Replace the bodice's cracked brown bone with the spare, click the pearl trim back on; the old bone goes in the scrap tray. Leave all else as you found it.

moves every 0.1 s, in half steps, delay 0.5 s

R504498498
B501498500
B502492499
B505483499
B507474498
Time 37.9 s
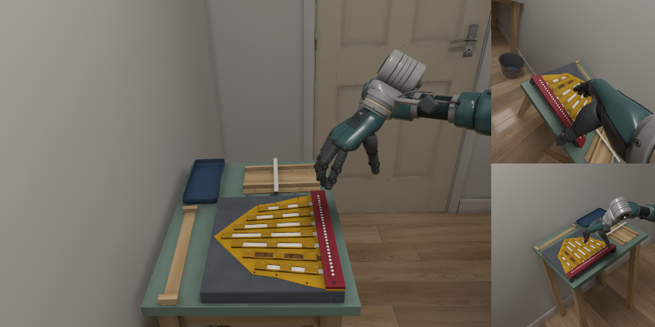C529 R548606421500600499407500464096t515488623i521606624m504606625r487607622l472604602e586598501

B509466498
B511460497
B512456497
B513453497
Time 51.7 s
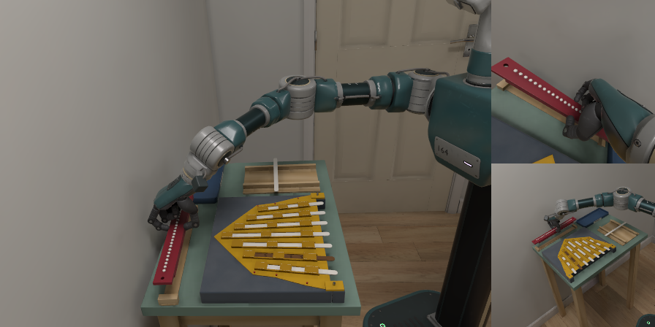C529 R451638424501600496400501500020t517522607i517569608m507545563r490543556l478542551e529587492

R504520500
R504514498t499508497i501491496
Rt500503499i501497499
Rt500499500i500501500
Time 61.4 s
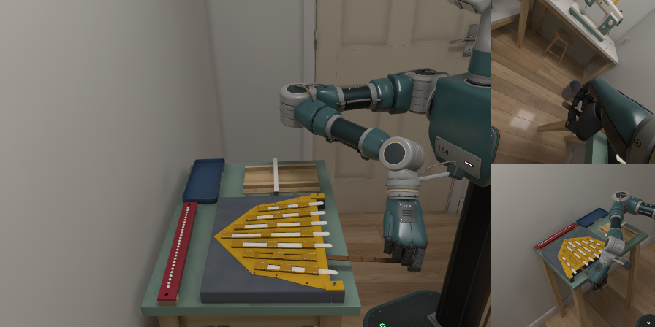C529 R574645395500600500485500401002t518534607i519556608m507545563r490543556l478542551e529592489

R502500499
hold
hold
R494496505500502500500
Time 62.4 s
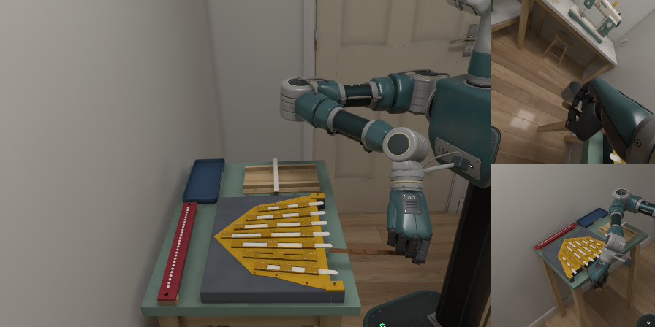C529 R574640396500600500484500401002t518534607i519556608m507545563r490543556l478542551e530587489

R411502567504534503500e512498579
R412504566504534503500e515500580
R411500567504534504500e518502572
R411500567504534504500e520502566
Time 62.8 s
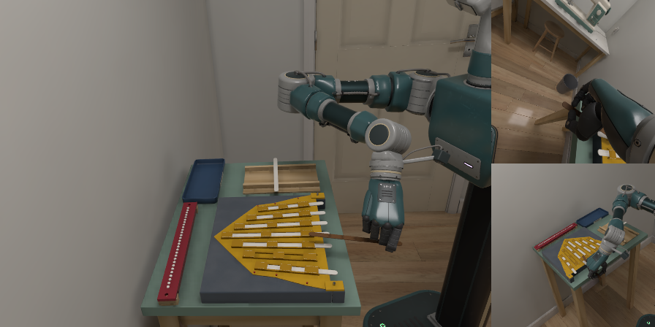C529 R562638405499600501472501404002t518534607i519556608m507545563r490543556l478542551e529586501

R410500565504536503500e521498559
R411500567504536503500
R411500567504534504500
R411500567504534504500
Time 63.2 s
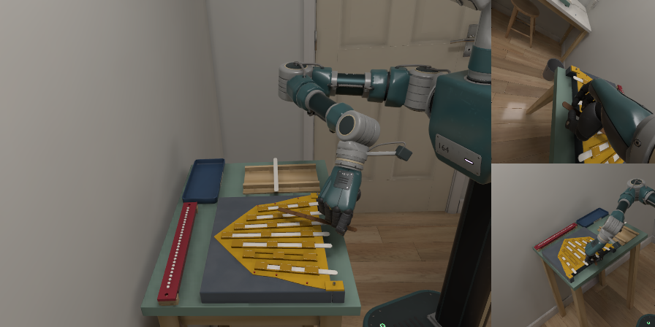C529 R543639419499600503449502414002t518534607i519556608m507545563r490543556l478542551e532585519

R411500567504534503500
R411500567504534503500
R411500567504534504500
R411500567504536504500
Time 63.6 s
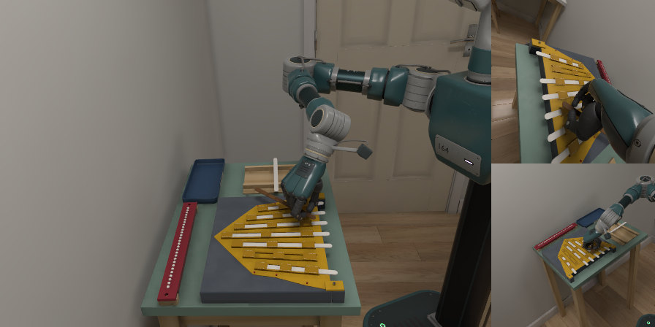C529 R523639434498600506428503430002t518534607i519556608m507545563r490543556l478542551e536585532

R411500567504536504500
R410500565502534504500
R411502567502534504500
R411502567504534504500t500507497i502492496e497494495
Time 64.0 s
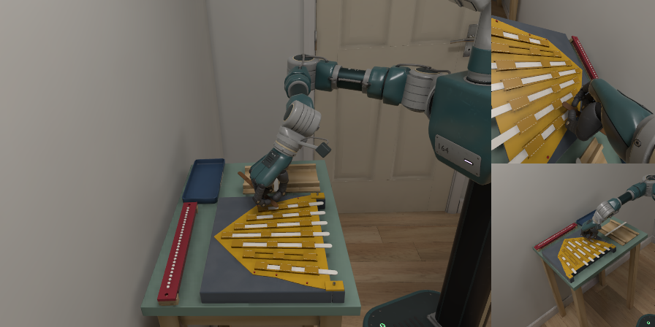C529 R504639449499600509413503450002t518534607i519556608m507545563r490543556l478542551e540586539

R412502566504532504500e494494487
R419510558504526504500
R431520550504520503500
R451524536
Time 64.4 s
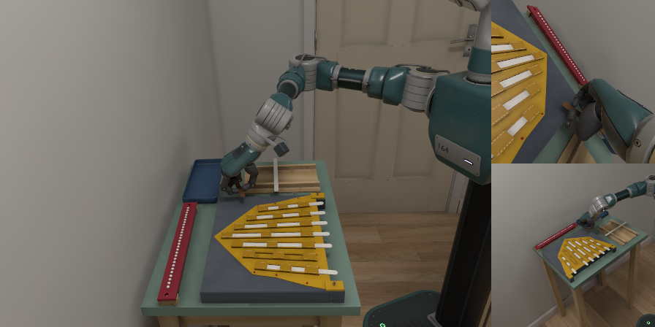C529 R485640463499599512404502474002t518534607i519556608m507545563r490543556l478542551e541586542

R473520522501504502500
R491510509
R498502501
hold
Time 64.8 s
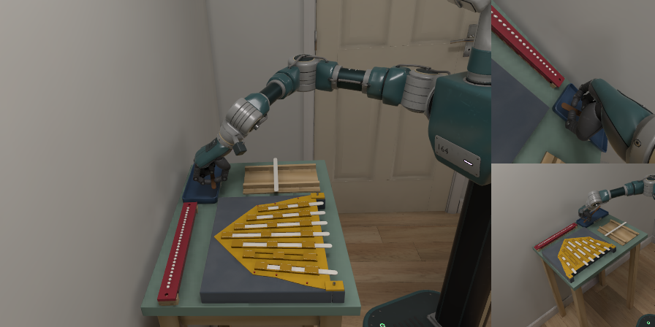C529 R466641477501599514400501496002t517534607i520556608m507545563r490543556l478542551e540586540

hold
R504506498498500501500
R504514496
R504524496496498502500
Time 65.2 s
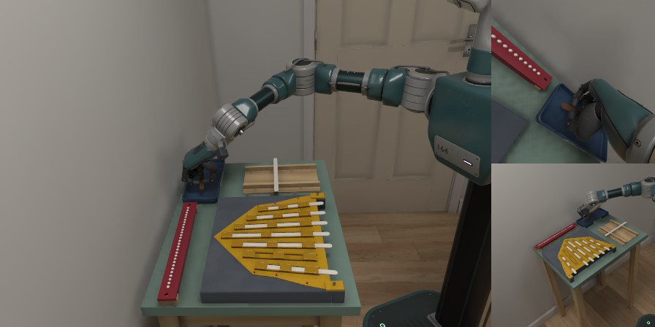C529 R458645483501599515400501502002t517534607i520556608m507545563r490543556l478542551e539588538

R503528496
R502524499498500501500
R504516498t501505497i500495497
Rt500502499i500498499
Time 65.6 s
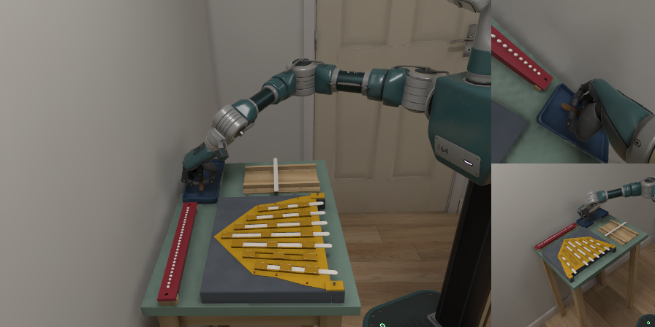C529 R458646483500599514400500502002t517534607i520556608m507545563r490543556l478542551e539589538

Rt500499500i500501500
R502498499t500498500
Rt500497500i500503500
Rt500496500i499506500m500499503r500498502l500499502
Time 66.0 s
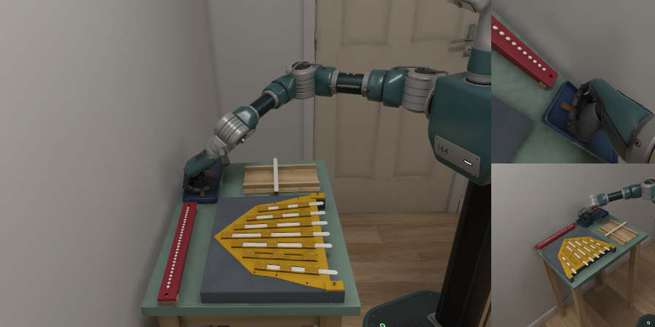C529 R458652483500599513400500501002t517533607i520556608m507545563r490543556l478542551e539591539

Rt500499500i499506500m500499507r500499504
Ri499504500m500498507r500498507l501498506
Rt500502500m500500506l501499503
Ri499500500m500500505r500500504
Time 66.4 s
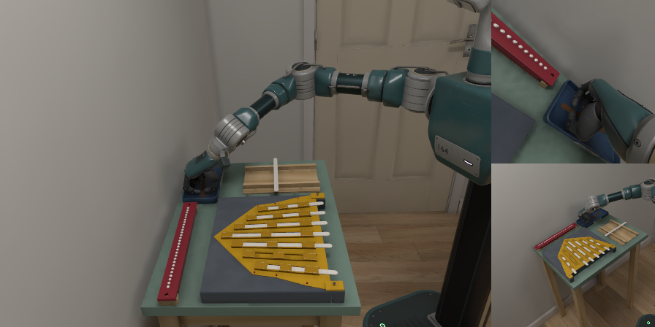C529 R458653483500599512400500501003t518532607i520556608m507545563r490543556l478542551e539591539

Rr500500502l501499503
Rr500500502
Rr500500502
R502496499m500500501r500500502l500500502
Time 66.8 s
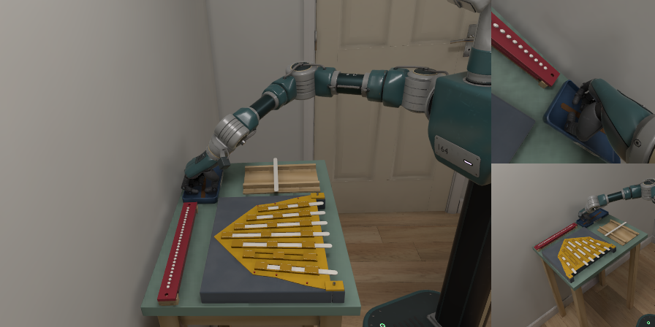C529 R458653483500599512400500501007t518530607i519562608m507543569r490541561l478540555e539591539

R502484499
R504470500r500499501
R506452499
R513442500499500498500t500497500i500503500
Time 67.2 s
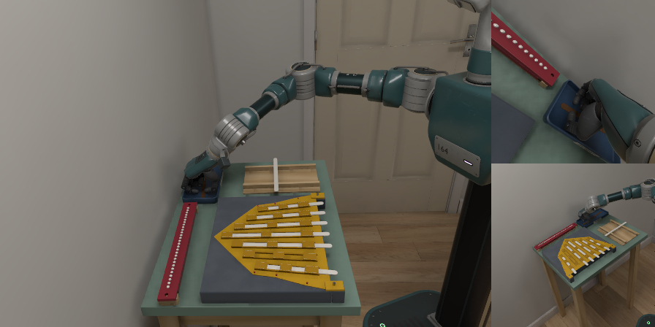C529 R458653483500599512400500501006t518532607i518562608m507543573r490541564l479539558e539591539

R537454502497500499500t500496500
R564478504496502500500
R589492505494504501500
R605496504493504499500
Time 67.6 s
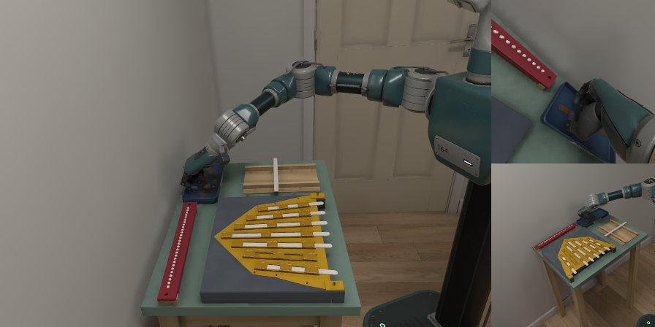C529 R458649483500599512400500501006t518532607i518562608m507543574r490540566l479539560e539590539

R614500504493502499500
R615500503493502499500
R614500504493504499500e541502547
R612500505495504498500e541498542
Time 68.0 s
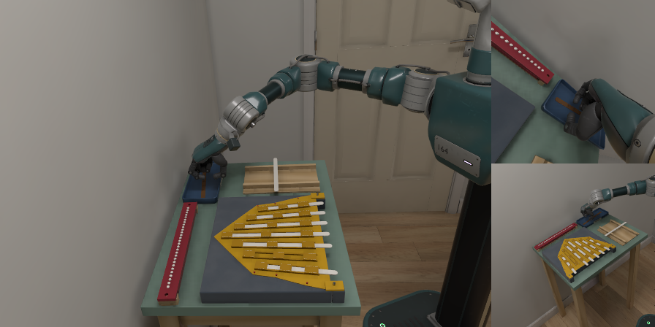C529 R467641483500600510400500502011t518528607i518565608m507543574r490540566l479539560e542587544

R605506504495502498500
R589514503495502498500
R556520501
R527526500
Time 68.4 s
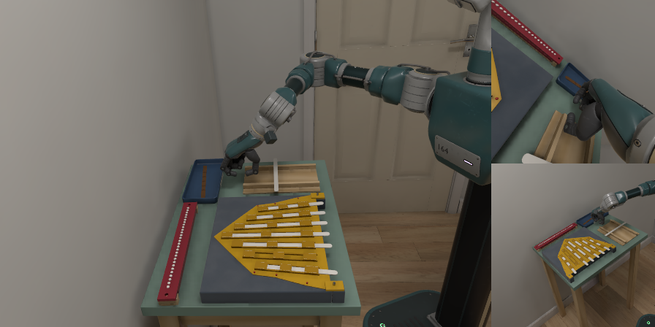C529 R491641484499600504400499504011t518528607i518565608m507543574r490540566l479539560e551588556

R508518498
R504506498
R504500498
hold
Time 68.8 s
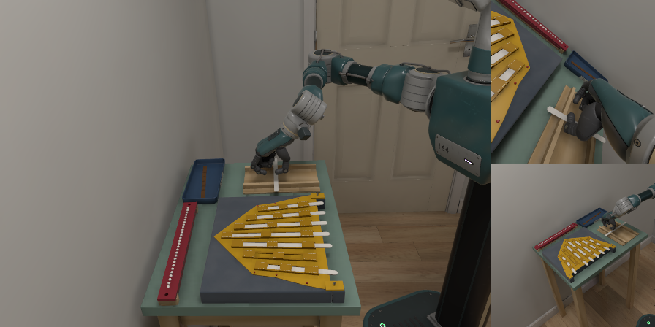C529 R510642485499600500400499506011t518528607i518565608m507543574r490540566l479539560e559589563

R502500499
R500508500
R501518502
R503522501
R502520499
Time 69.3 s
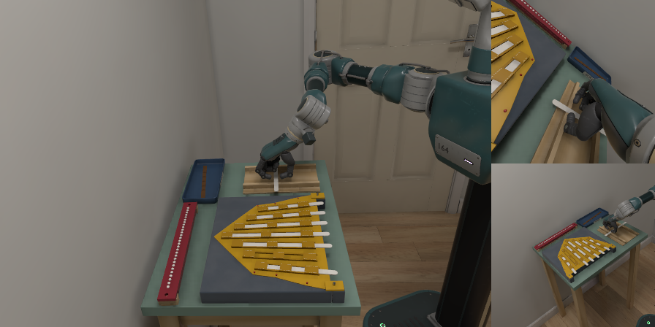C529 R512646485500600500400500506011t518528607i518565608m507543574r490540566l479539560e560590564

R502512499
hold
R504504498t500503500i500498501
Rt500505500i500495501
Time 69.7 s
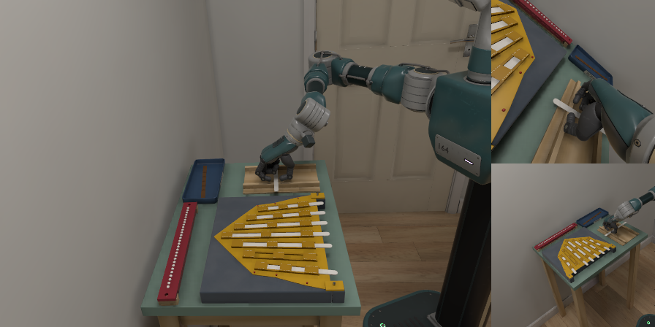C529 R512648485500600500400500506011t518528607i518565608m507543574r490540566l479539560e560591564

hold
Rt500504500i500495500
Ri501495500
hold
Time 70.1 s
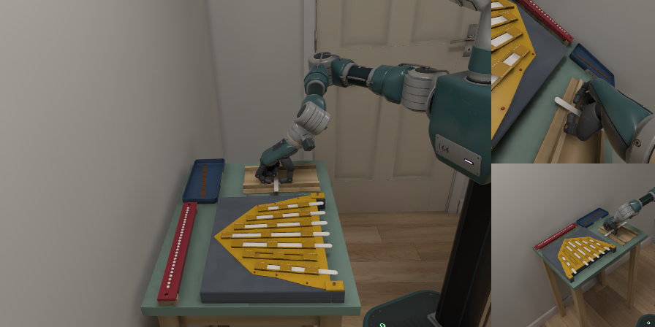C529 R512650485500600500400500506011t518528607i518565607m507543574r490540566l479539560e560591564

Rt500502500i500496501
Rt500503500i500496501
Rt500499499i499500500
Rt501502498i501498498m500500499r500500499l500500499
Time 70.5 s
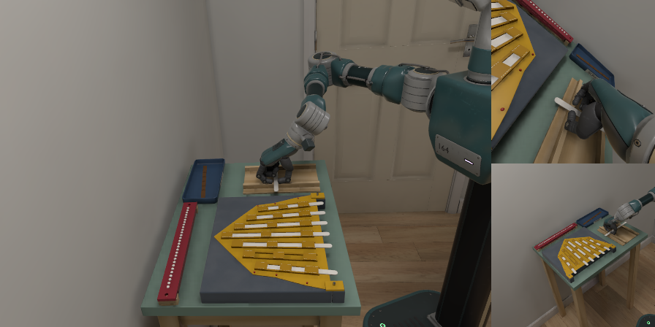C529 R512650485500600500400500506004t518533607i518560607m507543574r490540566l479539560e560592564

Rt501504497i501496497m500500497r500500497l501500497
Rt501505498i501495498
Rt500506498m500500497r500500497
Ri501494498m500500497r500500497l501500497
Rm500500497
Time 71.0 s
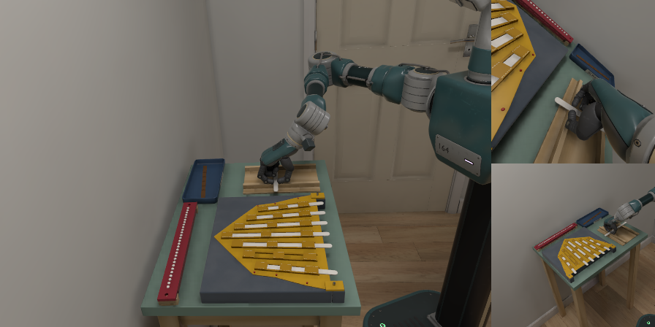C529 R512650485499600500400499506001t517534607i518557608m507543574r490540566l479539560e560591564

Rm500500497r500500497
Rm500500497r500501497l500500498
R504502498
R504494498m500500497r500501497l500501498
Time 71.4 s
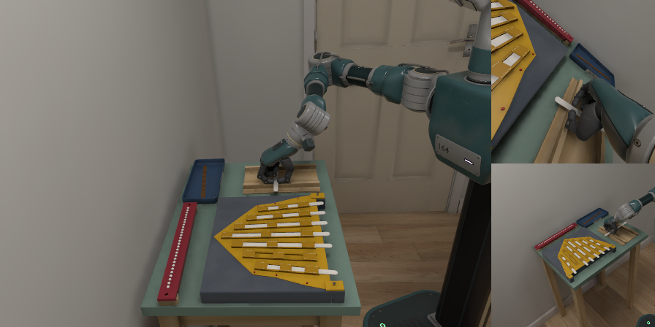C529 R512650485500600500400500506001t518534606i519557607m507543571r490540563l479539557e560592564

R504484498
R504464498
R504452498t501506497m500501498r500501499l500501499
R504454498
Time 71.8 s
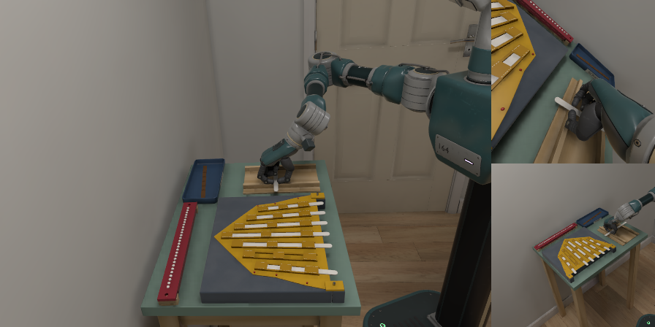C529 R512650485500600500400500506001t518534606i519557607m507543567r490540560l479539554e560592564

R502468499
R502482499m500501499r499501499l500501499
hold
hold
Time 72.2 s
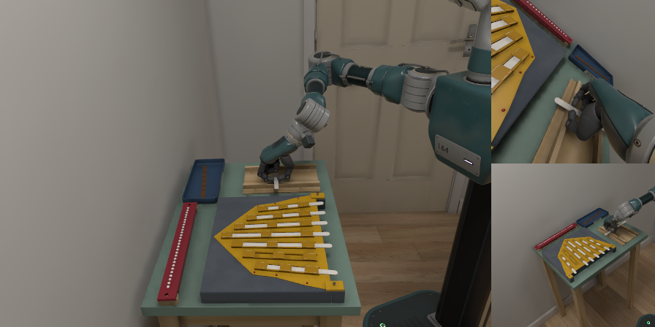C529 R512647485500600500400500506001t517534607i519556608m507543565r490541557l479540552e560591564

hold
R507500492500496500500
R513500482500492500500
R522498464500484500500
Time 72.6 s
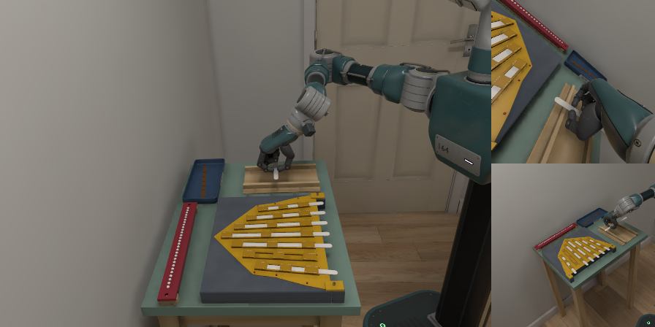C529 R512640485500600500400500506002t518534607i519556608m507544563r490542557l478541551e560589564

R531498451500476500500
R541498435500468500500e478492482
R548498427499464498500e471490470
R552500420499462498500e467490465
R552500420498462501500
